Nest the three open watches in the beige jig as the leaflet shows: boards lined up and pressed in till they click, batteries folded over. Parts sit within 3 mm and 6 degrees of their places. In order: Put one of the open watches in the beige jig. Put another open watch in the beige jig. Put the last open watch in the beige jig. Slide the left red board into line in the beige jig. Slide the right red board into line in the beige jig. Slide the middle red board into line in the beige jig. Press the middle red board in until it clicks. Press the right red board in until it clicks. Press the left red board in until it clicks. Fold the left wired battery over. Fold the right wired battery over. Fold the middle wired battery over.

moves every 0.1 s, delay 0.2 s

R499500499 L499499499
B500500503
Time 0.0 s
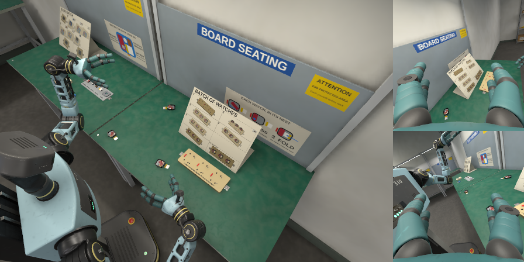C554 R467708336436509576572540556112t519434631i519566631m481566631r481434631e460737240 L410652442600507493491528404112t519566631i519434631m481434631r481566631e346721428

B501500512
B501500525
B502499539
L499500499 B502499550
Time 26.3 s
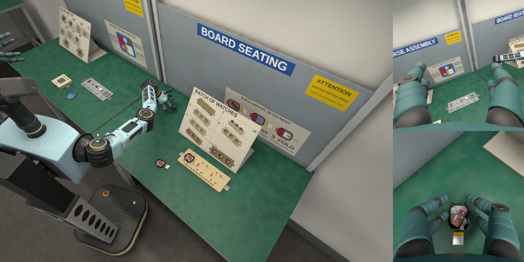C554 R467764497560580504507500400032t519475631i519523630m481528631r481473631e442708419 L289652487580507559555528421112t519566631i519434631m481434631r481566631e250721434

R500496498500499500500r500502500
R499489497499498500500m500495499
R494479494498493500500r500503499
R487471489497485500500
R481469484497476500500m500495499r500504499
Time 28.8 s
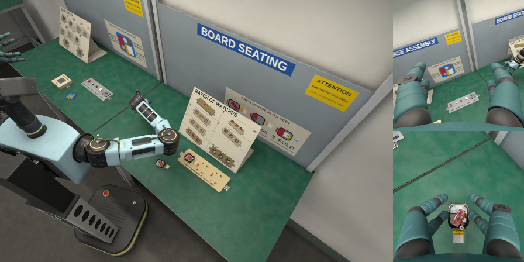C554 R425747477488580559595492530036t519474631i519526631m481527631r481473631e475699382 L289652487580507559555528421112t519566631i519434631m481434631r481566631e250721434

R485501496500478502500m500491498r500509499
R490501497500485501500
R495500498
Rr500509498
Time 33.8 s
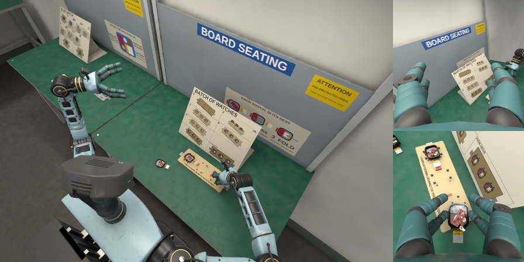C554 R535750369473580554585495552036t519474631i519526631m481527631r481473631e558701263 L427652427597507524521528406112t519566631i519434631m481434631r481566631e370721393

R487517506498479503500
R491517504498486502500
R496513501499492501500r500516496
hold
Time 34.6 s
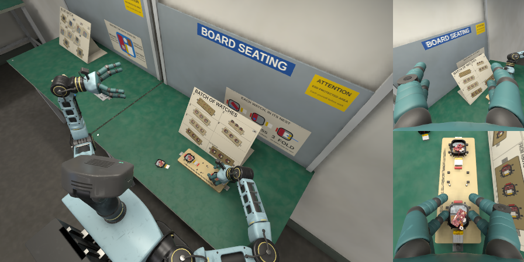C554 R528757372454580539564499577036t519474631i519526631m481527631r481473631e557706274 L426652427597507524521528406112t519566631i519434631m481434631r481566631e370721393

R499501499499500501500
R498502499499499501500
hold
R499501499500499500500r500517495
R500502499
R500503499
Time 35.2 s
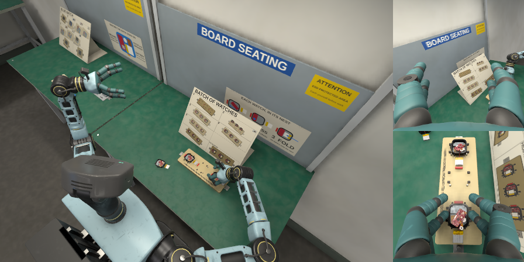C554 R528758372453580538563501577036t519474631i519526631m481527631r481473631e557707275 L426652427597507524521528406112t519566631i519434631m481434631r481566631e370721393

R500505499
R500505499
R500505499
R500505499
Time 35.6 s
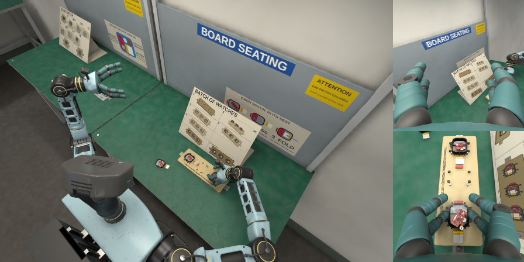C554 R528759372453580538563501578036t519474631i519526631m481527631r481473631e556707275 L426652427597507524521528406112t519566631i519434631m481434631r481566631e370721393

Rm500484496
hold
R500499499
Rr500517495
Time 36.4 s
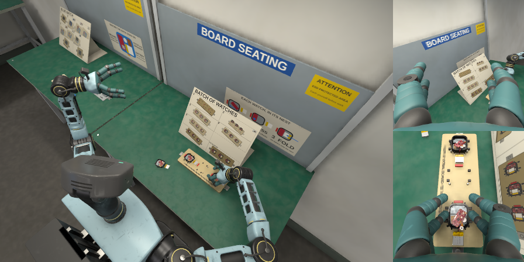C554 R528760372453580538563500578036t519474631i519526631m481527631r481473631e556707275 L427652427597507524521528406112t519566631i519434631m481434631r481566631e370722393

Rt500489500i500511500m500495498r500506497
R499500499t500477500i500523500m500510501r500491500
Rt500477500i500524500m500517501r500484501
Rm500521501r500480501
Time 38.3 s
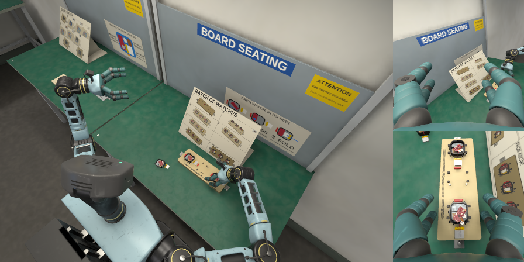C554 R530754370455580540567500574087t519448631i519552631m481552631r481448631e557706273 L430658427597512521518526405092t519554631i519446631m481446631r481554631e370723393

R546459455499534499500 L534566486493509519500t500487500i500519500m500519500r500481500
R548463454499536500500 L533569483493510520500t500506499i500491498m500491498r500509498
R549468453499536500500 L530570480494511521500
R549472453499536500500 L527571478494511521500
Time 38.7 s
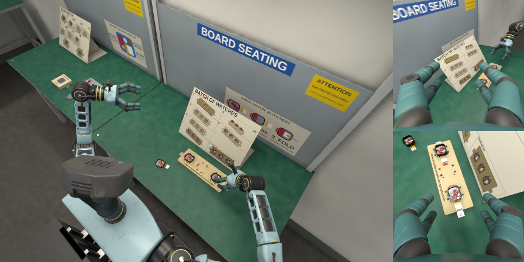C554 R543740359471581551587500550087t519448631i519552631m481552631r481448631e558698256 L441677424594532511504521402066t519543632i519461633m481461633r481539633e371728389

R550475452499536500500 L525570475495511521500
R550478452499536500500 L523570473496511521500
R547483454498534500500 L520570470497512521500
R543488458498531500500 L518570469498512521500
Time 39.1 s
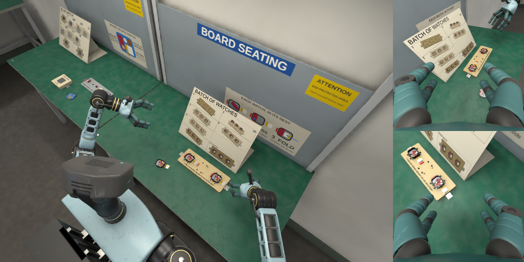C554 R559732344493581558599500513087t519448631i519552631m481552631r481448631e554692238 L450701417585552498489514402087t519552631i519449631m481449631r481551631e369731385

R533496467499525500500 L515570467499512520500e495504492
R524502477499518500500 L513570466499511519500
R514504486 L511570465500511518500
R506503493499505500500 L509570465500510518500
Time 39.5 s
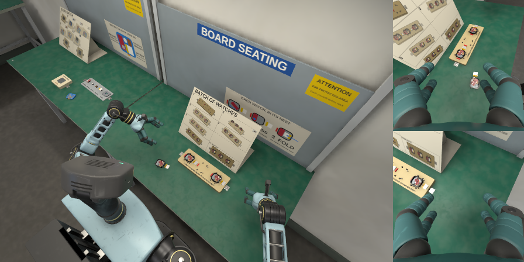C554 R572728332511582557598500480087t519448631i519552631m481552631r481448631e548688227 L455723407571569487474508404087t519552631i519449631m481449631r481551631e367732382

R502501497 L506567467501510516500
L503561471501508513500e498505491
L500549478501506509500
L500536485
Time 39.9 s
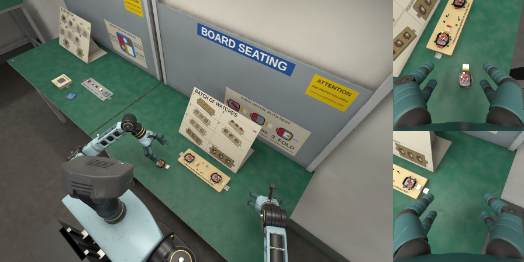C554 R575729329514582555597501474087t519448631i519552631m481552631r481448631e547687225 L458746396554581480463502407087t519552631i519449631m481449631r481552631e365733380

L499522492
L499511497500501501500
L499504499
hold
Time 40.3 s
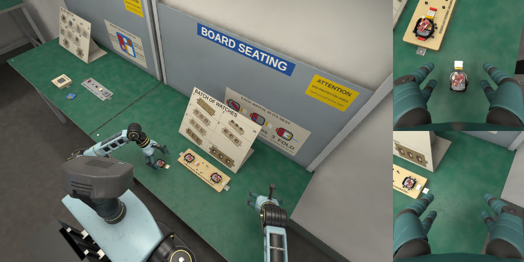C554 R575729329515582555597500474087t519448631i519552631m481552631r481448631e547687225 L458757392549585478459500409087t519552631i519449631m481449631r481552631e364735376

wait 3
R499499500 L499499499
R498499500 L498499499
hold
R498499500
R499499500 L499499500
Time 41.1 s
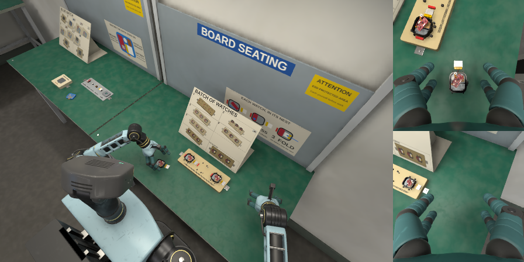C554 R575729329515582555597500474087t519448631i519552631m481552631r481448631e547687225 L458758391548585478458500409087t519552631i519449631m481449631r481552631e364735376

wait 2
Lt500495500i500507500m500507500r500493500
L500502500t500489500i500513500m500513500r500487500
L500504500t500489500
L500506500t500497500i500505500m500505500r500495500
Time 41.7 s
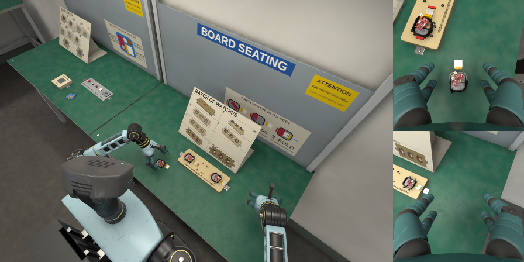C554 R575729330515582555597500474087t519448631i519552631m481552631r481448631e547687225 L458758391548585478458500409085t519551631i519450631m481450631r481550631e364735376

L500507500t500487499i500521498m500521498r500479498
L499507500t500496500i500507500m500507500r500493500
L499507500t500485498i500520497m500520497r500480497
L499507500t500503500i500492501m500492501r500508501
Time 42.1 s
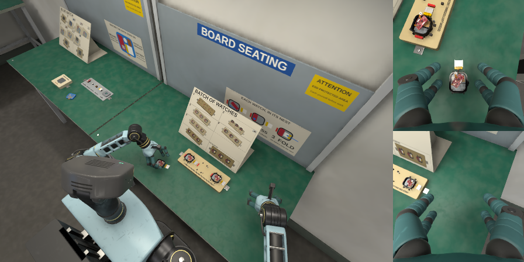C554 R575729330515582555597500474087t519448631i519552631m481552631r481448631e547687225 L458759392548585478458500409061t519540631i519463631m481463631r481537631e364735376

L500507500i500490501m500490501r500510501
L500507499
L500508499
L499508499
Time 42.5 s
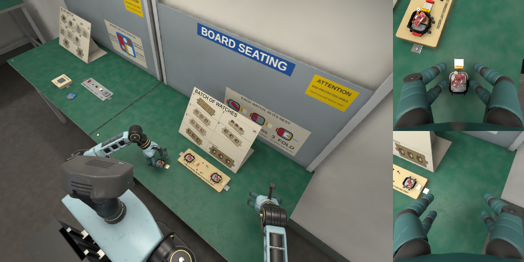C554 R575729330515582555597500474087t519448631i519552631m481552631r481448631e547687225 L458762392548585478458500409052t519535631i519468631m481468631r481532631e364735375

L499508500
L499507500
L499507500
L499500500
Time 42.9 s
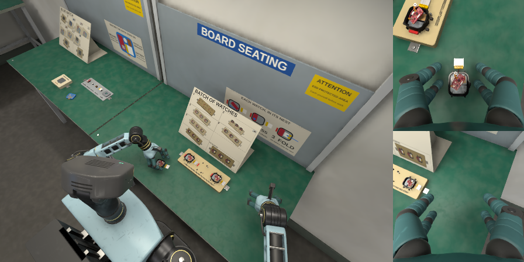C554 R575729330515582555597500474087t519448631i519552631m481552631r481448631e547687225 L459764392548585478458500409060t519538631i519462631m481462631r481538631e364736375

hold
hold
hold
Lm500499500
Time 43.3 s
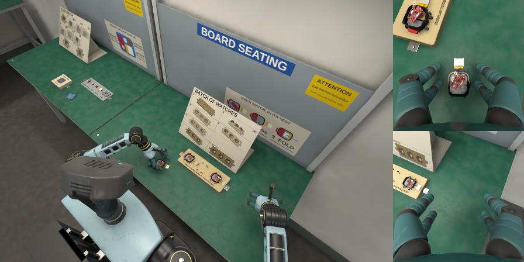C554 R575729329515582555597500474087t519448631i519552631m481552631r481448631e547687225 L459765392548585478458500409060t519538631i519462631m481462631r481538631e364736375

L499500499
Lt500492500i500508500m500508500r500492500
Lt500488500i500512500m500512500r500488500
Lt500493500i500507500m500507500r500492500
Lt500496499i500507499m500508499r500492499
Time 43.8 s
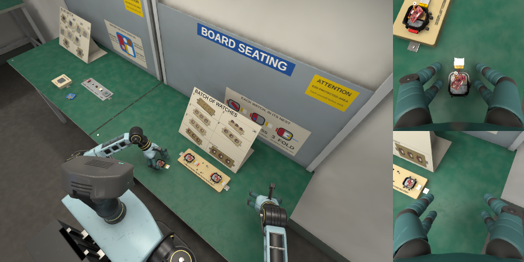C554 R575729330515582555597500474087t519448631i519552631m481552631r481448631e547687225 L459765392548585478458500409057t519536631i519463631m481463631r481538631e363736375

Lt500491498i500514497m500515497r500485497
Lt500486496i500521494m500522494r500478494
Lt500489497i500517495m500519495r500481495
Lt500506502i500492502m500501500r500499500
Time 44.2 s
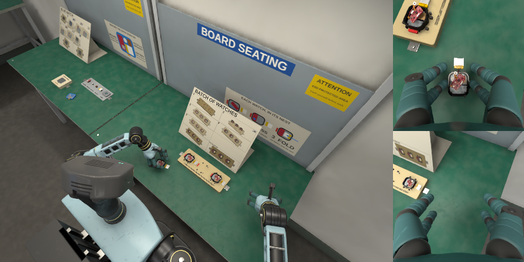C554 R575729330515582555597500474087t519448631i519552631m481552631r481448631e547687225 L459765392548585478458500409035t519526630i519475631m481473631r481528631e363736375

hold
hold
Lm500502500r500498500
hold
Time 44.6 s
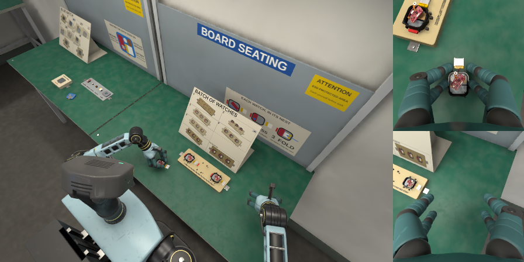C554 R575729330515582555597500474087t519448631i519552631m481552631r481448631e547687225 L459765392548585478458500409027t519523630i519480630m481472631r481528631e363736375

Lr500497500
Lm500503500
Lr500496500
hold
Lm500504500
L500495500501501500500r500495500
L502488500502501499500
L510477502504501498500r500495499
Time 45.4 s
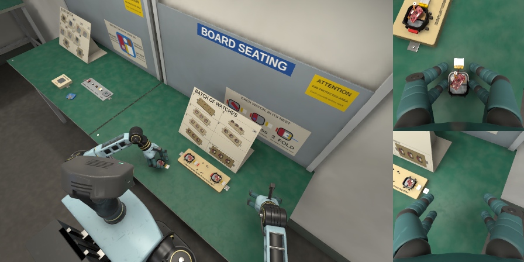C554 R575729330515582555597500474087t519448631i519552631m481552631r481448631e547687225 L458764392548585478458500409036t519526631i519474631m481472631r481528632e363736375

L520468504505502497500m500505499r500495499
L536464506506504497500e539504528
L550466508506505497500m500506499e555506532
L562471507506507497500r500495498e568507530
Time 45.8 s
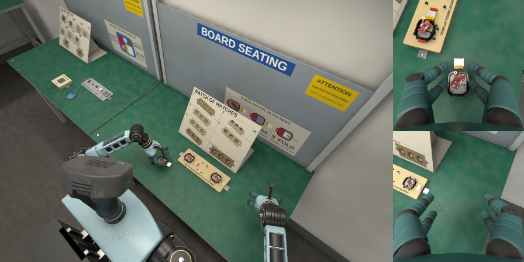C554 R575729330515582555597500474087t519448631i519552631m481552631r481448631e547687225 L462758393549585480457504410036t519526631i519474631m481472632r481527632e366735378

L568477504505508497500r500494498
L571484498504509497500m500507498
L572489493502509498500
L571497485501509499500e571497506
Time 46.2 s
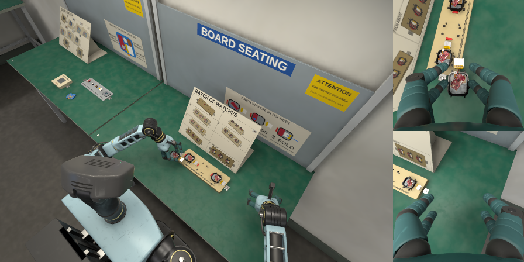C554 R575729330515582555597500474087t519448631i519552631m481552631r481448631e547687225 L481749395550585481451510414036t519526631i519474631m481472632r481527631e385737387

L569503478499510500500e569496499
L561512471496510502500m500507498e560497492
L549520469494509503500r500493498e549498489
L533525474493506504500
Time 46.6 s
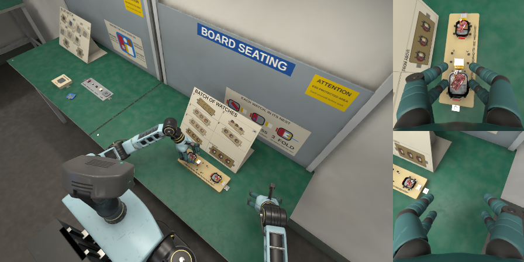C554 R575729330515582555597500474087t519448631i519552631m481552631r481448631e547687225 L504748390547585476442510419036t519526631i519474631m481473631r481528631e408736391

L518526482494503504500m500507499
L508519491496501503500m500508499r500492499
L502511496
L500505499499500500500
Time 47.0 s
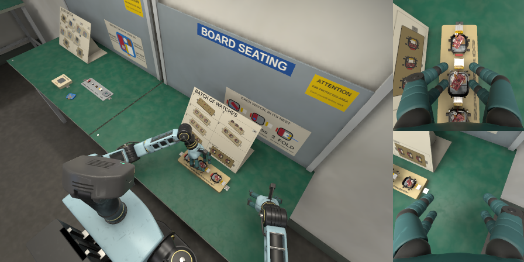C554 R575729330515582555597500474087t519448631i519552631m481552631r481448631e547687225 L515756383541585467436502423036t519526631i519474631m481473631r481527631e421735388

hold
Lr500491498
hold
Lm500509498
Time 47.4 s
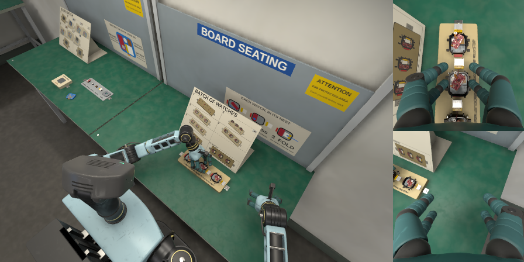C554 R575729330515582555597500474087t519448631i519552631m481552631r481448631e547687225 L515758382541585466436500423036t519526631i519474631m481473631r481527631e422736387

L499502500r500491498
L499504501500499500500
L499506501r500490498
L499506500
L499507500
